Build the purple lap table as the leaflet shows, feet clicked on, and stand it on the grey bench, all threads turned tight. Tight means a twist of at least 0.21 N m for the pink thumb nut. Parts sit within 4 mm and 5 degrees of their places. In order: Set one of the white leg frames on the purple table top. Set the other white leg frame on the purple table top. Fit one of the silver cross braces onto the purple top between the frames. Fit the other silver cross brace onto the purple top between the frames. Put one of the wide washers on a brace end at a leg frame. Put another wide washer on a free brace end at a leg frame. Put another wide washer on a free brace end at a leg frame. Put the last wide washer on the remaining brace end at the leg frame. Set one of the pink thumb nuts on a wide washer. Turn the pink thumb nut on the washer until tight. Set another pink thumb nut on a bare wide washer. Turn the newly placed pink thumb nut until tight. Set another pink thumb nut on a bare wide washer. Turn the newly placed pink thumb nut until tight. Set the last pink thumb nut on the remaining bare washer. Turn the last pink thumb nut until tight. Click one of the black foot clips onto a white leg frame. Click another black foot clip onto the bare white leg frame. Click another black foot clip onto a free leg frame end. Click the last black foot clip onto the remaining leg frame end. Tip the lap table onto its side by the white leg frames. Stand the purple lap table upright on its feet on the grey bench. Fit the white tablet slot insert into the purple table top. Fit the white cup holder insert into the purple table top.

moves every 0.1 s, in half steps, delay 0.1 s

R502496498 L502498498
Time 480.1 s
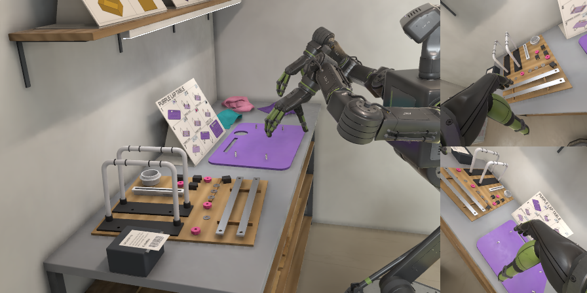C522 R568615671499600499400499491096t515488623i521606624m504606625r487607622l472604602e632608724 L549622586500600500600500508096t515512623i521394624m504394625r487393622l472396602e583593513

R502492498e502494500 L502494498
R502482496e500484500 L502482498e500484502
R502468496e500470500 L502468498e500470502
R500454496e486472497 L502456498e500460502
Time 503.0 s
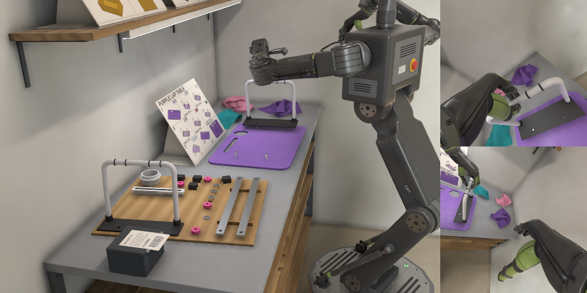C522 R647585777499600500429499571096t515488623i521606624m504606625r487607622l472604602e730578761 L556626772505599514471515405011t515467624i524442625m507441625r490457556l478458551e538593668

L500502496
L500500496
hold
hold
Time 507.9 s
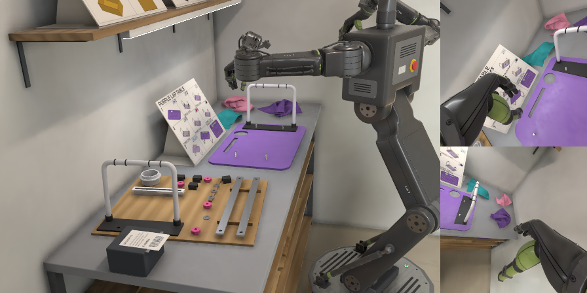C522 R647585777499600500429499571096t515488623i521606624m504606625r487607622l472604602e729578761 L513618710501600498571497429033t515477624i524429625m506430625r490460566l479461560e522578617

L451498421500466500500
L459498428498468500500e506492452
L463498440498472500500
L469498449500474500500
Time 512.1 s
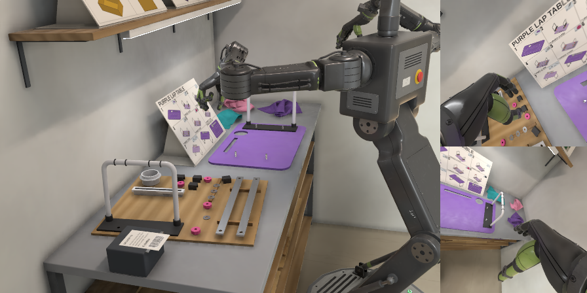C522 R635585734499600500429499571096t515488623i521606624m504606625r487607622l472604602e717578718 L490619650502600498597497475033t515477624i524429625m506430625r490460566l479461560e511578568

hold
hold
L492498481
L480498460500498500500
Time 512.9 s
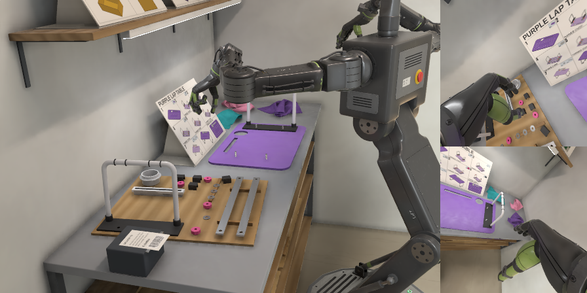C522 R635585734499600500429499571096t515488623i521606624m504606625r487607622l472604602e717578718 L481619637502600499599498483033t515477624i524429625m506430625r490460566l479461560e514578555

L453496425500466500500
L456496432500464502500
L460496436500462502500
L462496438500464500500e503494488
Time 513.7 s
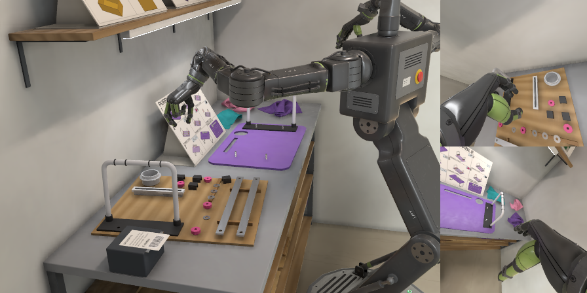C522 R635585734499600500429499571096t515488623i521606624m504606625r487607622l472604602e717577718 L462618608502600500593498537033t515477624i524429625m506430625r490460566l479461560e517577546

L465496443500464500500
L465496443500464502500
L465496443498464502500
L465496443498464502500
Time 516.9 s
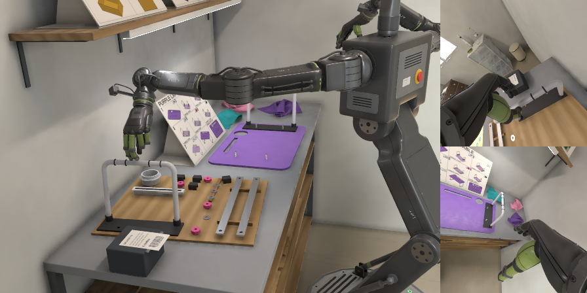C522 R634585734499600500429499571096t515488623i521606624m504606625r487607622l472604602e717578718 L434629565500600501520499598023t515471623i523433625m506433624r490460565l479461559e512580561

L502526500t500500501i500501500m500501500r500500501l500500501
L502516500t500504501i500499500m500498500l500500501
L502506500m500497501
hold
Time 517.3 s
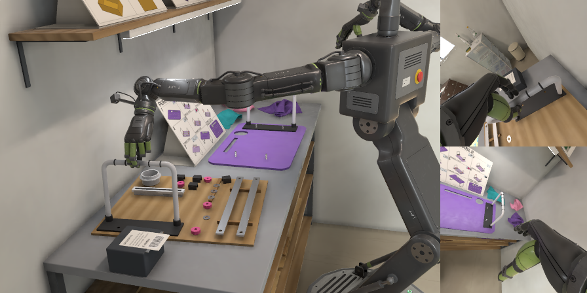C522 R634585734499600500429499571096t515488623i521606624m504606625r487607622l472604602e717578718 L434634565500600501520499598025t515473624i523433625m506432625r490460566l479461559e512582562

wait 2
Lt500495500i500504500m500505500
hold
Lt500495500m500505500
Lt500496500i500504500m500505500
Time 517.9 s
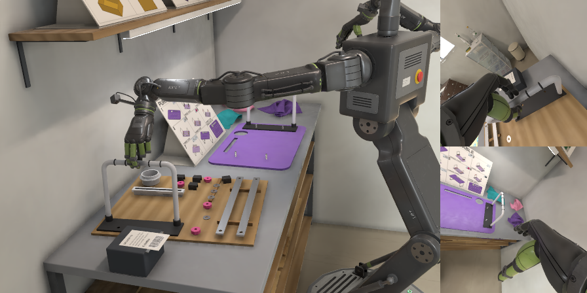C522 R634585734499600500429499571096t515488623i521606624m504606625r487607622l472604602e717578718 L434634565500600501520499598019t515470624i523435625m506436625r490460566l479461559e512582562

Lt500496500m500505500
Lt500496500i500504500m500505500
Lt500501500i500504501m500501500
Li500504500m500500499
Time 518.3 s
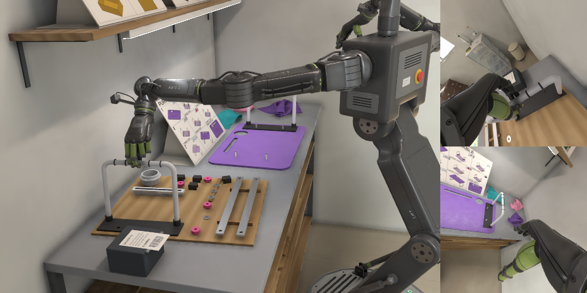C522 R634585734499600500429499571096t515488623i521606624m504606625r487607622l472604602e717578718 L434634565500600501520499598014t515468625i524439625m507440626r490460566l479461559e512582562

Lt500494498i500501499m500504498
Lt501484496i499504498m499508497r500500498l500500498
Lt502476492i499507497m499511496r500500497
Lt502476491i498510496m499512495l501500497
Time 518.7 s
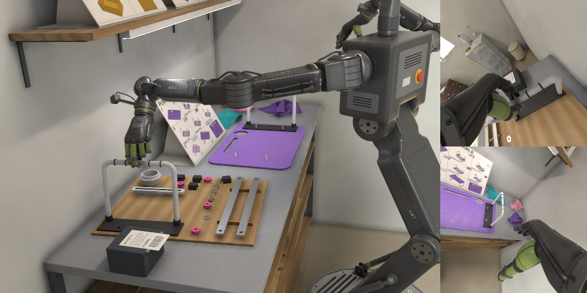C522 R634585734499600500429499571096t515488623i521606624m504606625r487607622l472604602e717578718 L434634565500600501520499598012t515467624i524440625m506440625r490460565l479461558e512582562

Lm499513494r500500497
Lr500500497l501499498
Ll501499498
Lr500500497l500500498
Ll500500498
L502496496502500500500
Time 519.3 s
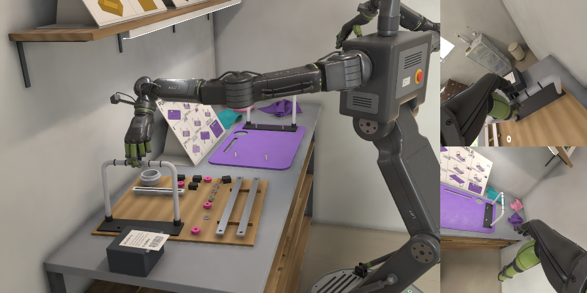C522 R634585734499600500429499571096t515488623i521606624m504606625r487607622l472604602e717578718 L434634565500600501520499598010t515466624i523440625m506440626r491460560l479460554e512582562

L503494490506500499500t502478492r499499497l500499498
L504492482508500499500
L502488474510500499500
L503488472512500499500r500499499l500499499
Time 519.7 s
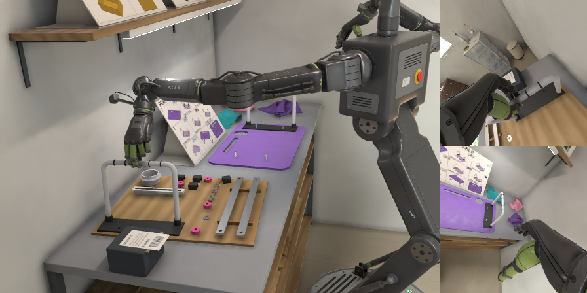C522 R634585734499600500429499571096t515488623i521606624m504606625r487607622l472604602e717578718 L434633562501600505520494598011t515466624i523440625m506441625r490459557l479459552e513582559

L502486474514500497500
L502478478512500497500
L503468488508500499500r500499499
L505456494
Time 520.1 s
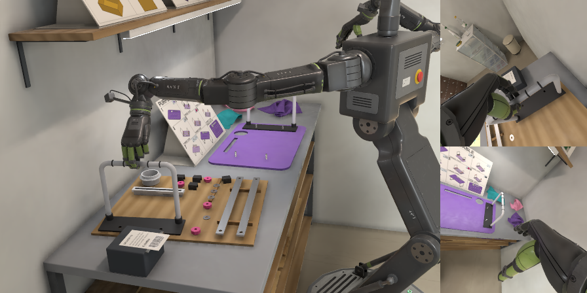C522 R634585734499600500429499571096t515488623i521606624m504606625r487607622l472604602e717578718 L434630557503599515520485597011t515466624i523440625m506441625r490458557l478458551e513580556

L506446499
L509446509500508500500
L518458522500518500500
L525470532500524500500
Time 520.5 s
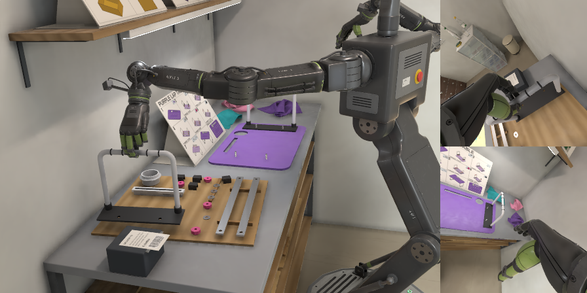C522 R634585734499600500429499571096t515488623i521606624m504606625r487607622l472604602e717578718 L435620559504599516524484596011t515466624i523440625m506441625r490458556l478458551e514577553

L531480537500528500500e516496461
Re500502504 L534486541500532500500e516498461
L536490544500534500500e515500465
L538492548500536500500e515500469
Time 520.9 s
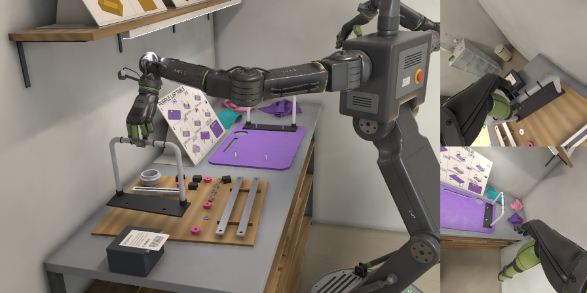C522 R634585734499600500429499571096t515488623i521606624m504606625r487607622l472604602e717578718 L441617567507599514545485588011t515466624i523440625m506441625r490458556l478458551e518577544

L538492548502538500500
L538494546502538500500
L536494546500536500500
L536494548500536500500
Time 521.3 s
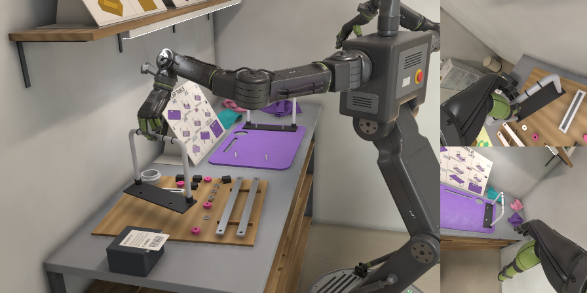C522 R634585734499600500429499571096t515488623i521606624m504606625r487607622l472604602e717578718 L449616577510599512569485571011t515466624i523440625m506441625r490458556l478458551e521577539

L538494548500536498500
L538494546500536498500
L536494546502536500500
L536496546502536500500
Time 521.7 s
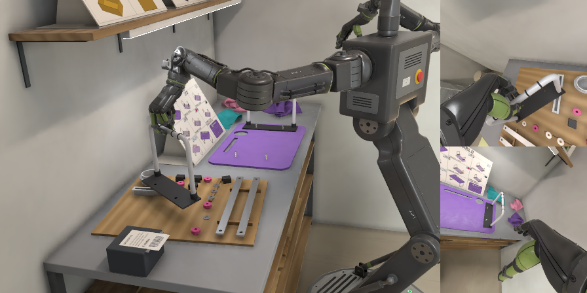C522 R634585734499600500429499571096t515488623i521606624m504606625r487607622l472604602e717578718 L457616588513599508586485550011t515466624i523440625m506441625r490458556l478458551e522577537

L538496546500538500500t501478492m500513494r500499500
L538496546500538500500
L538496546500536500500
L538496546500536500500
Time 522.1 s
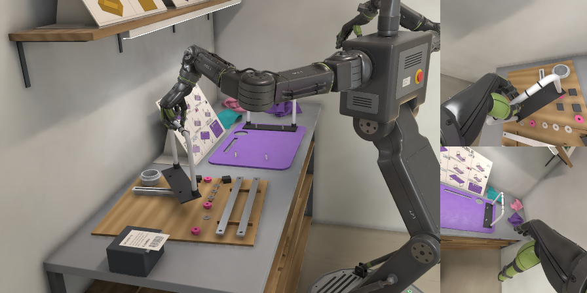C522 R634585734499600500429499571096t515488623i521606624m504606625r487607622l472604602e717578718 L465616598515599504596485523011t515466624i523440625m507441625r490457556l478458551e522577536

L538496548500536500500
L538496546500536500500
L538496546502536500500
L529496535502528498500
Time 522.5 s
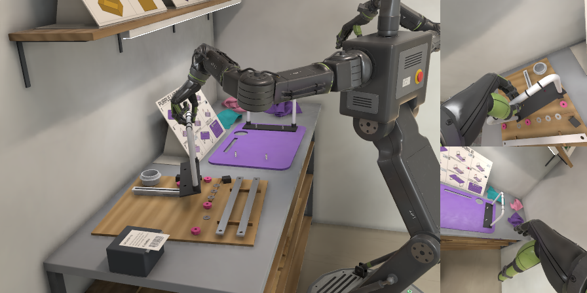C522 R634585734499600500429499571096t515488623i521606624m504606625r487607622l472604602e717578718 L473616608515599499599485496011t515466624i523440625m507441625r490457556l478458551e522577537

L515494515500514500500
hold
hold
hold
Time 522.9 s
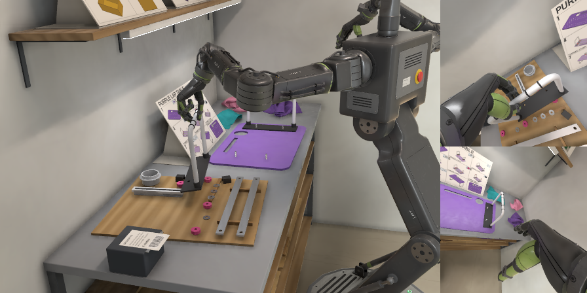C522 R634585734499600500429499571096t515488623i521606624m504606625r487607622l472604602e717578718 L476616612515599498598485486011t515466624i523440625m507441626r490457556l478458551e521577538

hold
L516496520500516498500
L533498539500532500500
L540498548500536500500e491496511
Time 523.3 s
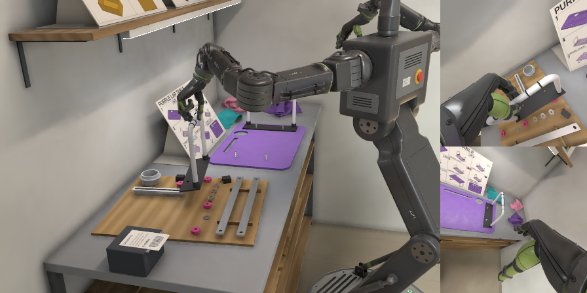C522 R634585734499600500429499571096t515488623i521606624m504606625r487607622l472604602e717578718 L478616614516599497596484478011t516466624i523440625m507441625r490457556l478458551e521578539

Re500504504 L540496548500536500500e493494513
L538494546502536500500
L538496546502536500500
L538496546500538500500
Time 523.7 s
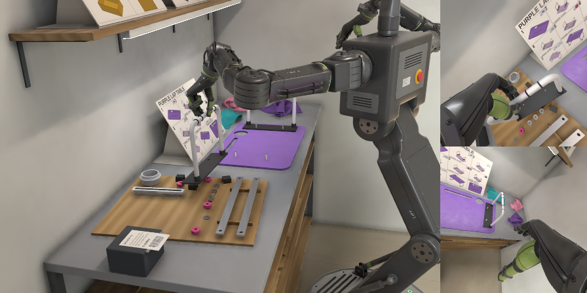C522 R635585734499600500429499571096t515488623i521606624m504606625r487607622l472604602e717578718 L486616625514599493587485452011t516466624i523440625m507441625r490457556l478458551e519577542

L538498546500538500500
L538498546500536500500
L536498546500536500500
L538496546502536498500
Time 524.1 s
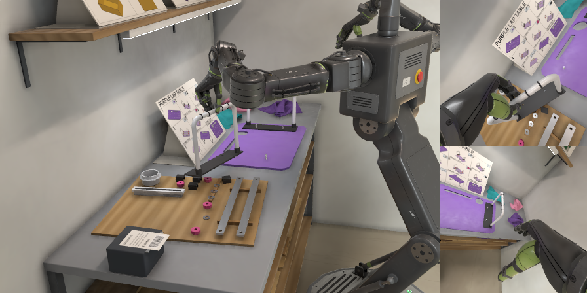C522 R634585734499600500429499571096t515488623i521606624m504606625r487607622l472604602e717578718 L494616635511599489569484430011t516466624i523440625m507441626r490457556l478458551e516578549

L538496544502536498500
L538498544500536500500t500478492i499509497m499514493e487498533
L538498544500536500500e487496537
L536496546502536500500e489500537
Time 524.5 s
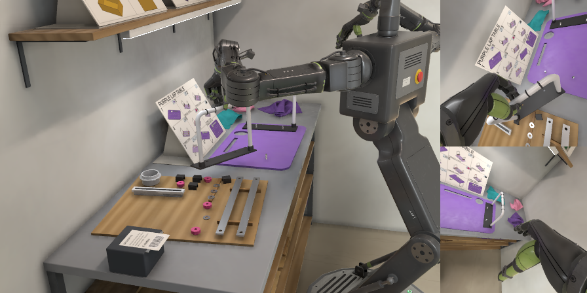C522 R635585734499600500429499571096t515488623i521606624m504606625r487607622l472604602e717578718 L502617646508599486547484413011t515466624i523440625m507441625r490457556l478458551e513578556

L536498546502536500500e490502541
L538498544500536500500
L538500544500536500500
L538500546502536500500
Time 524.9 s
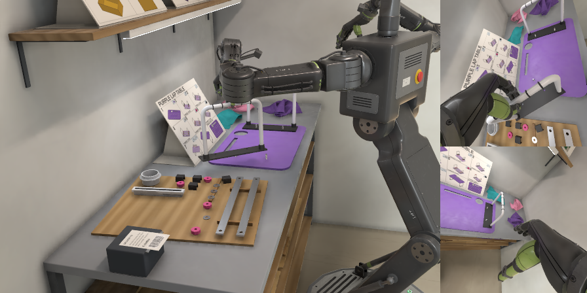C522 R635585734499600500429499571096t515488623i521606624m504606625r487607622l472604602e717578718 L510617656504599485521484403011t515466625i524440625m508441625r490457556l478458551e511579565

L536500546502536500500
L534500543500536500500
L534502541500534500500
L531504537502530500500
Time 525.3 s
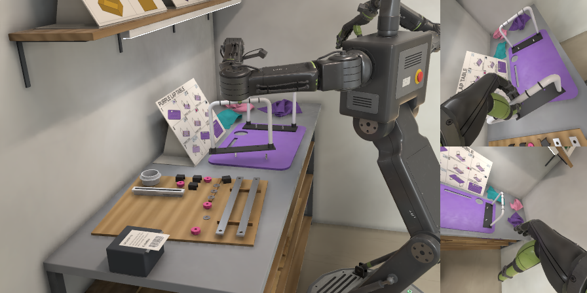C522 R635585734499600500429499571096t515488623i521606624m504606625r487607622l472604602e717578718 L517618666500599484493484401011t515466625i524440625m508441625r490457556l478458551e510580577

L527504531502526500500
L524506524500524498500
L520510520500520498500
L515514515500514500500
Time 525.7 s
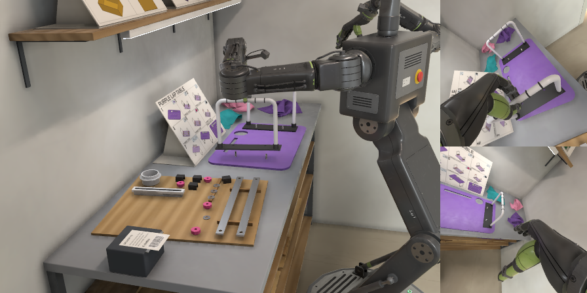C522 R635585734499600500429499571096t515488623i521606624m504606625r487607622l472604602e717578718 L523620673498599485473485405011t515466625i524440625m508441625r490457556l478458551e510582584

L509514511500510500500e501500514
Re500502500 L506512505
L502506500
hold
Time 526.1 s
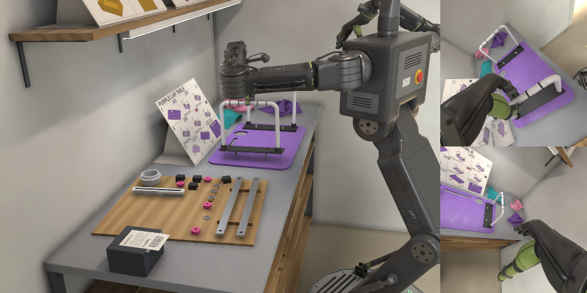C522 R635585734499600500429499571096t515488623i521606624m504606625r487607622l472604602e717578718 L525623676497599485468485407011t515466625i524440625m508441625r490457556l478458551e510582586

L500498496
hold
L500498498
hold
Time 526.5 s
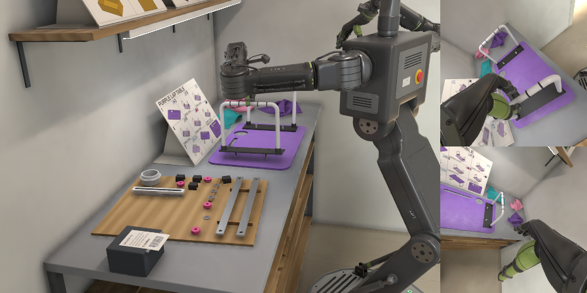C522 R635585734499600500429499571096t515488623i521606624m504606625r487607622l472604602e717578718 L525624676497599485468485407011t515466625i524440625m508441625r490457556l478458551e510582586

hold
L500496496
L498496496
hold
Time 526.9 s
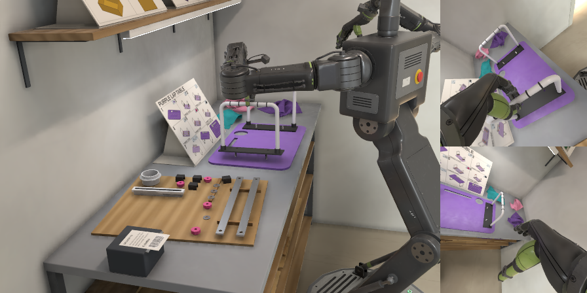C522 R635585734499600500429499571096t515488623i521606624m504606625r487607622l472604602e717578718 L525624676497599485468485407011t515466625i524440625m508441625r490457556l478458551e510582586

Lt501478491i499508497m498515492
hold
hold
L498500496
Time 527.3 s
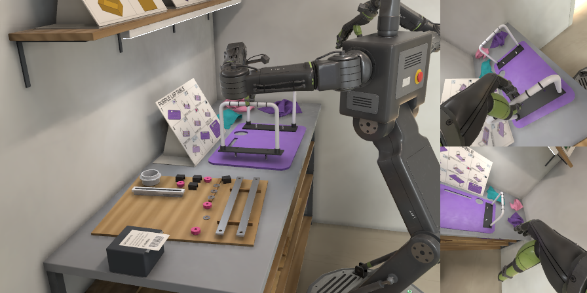C522 R635585734499600500429499571096t515488623i521606624m504606625r487607622l472604602e717578718 L524624676497599485468485407011t516466624i524441625m508441625r490457556l478458551e510582586

L494500495500502500500
L492500497
L494500497
hold
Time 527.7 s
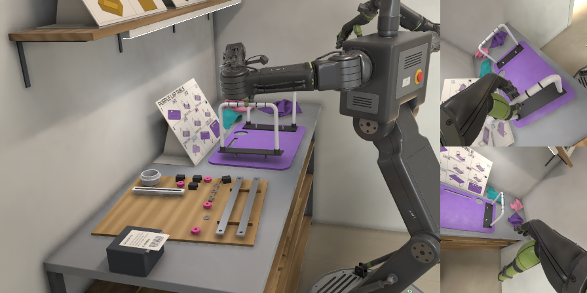C522 R635585734499600500429499571096t515488623i521606624m504606625r487607622l472604602e717578718 L523625676497599485467485407011t516466624i524441625m508441625r490457556l478458551e510583586

hold
hold
L500500498
L502506498
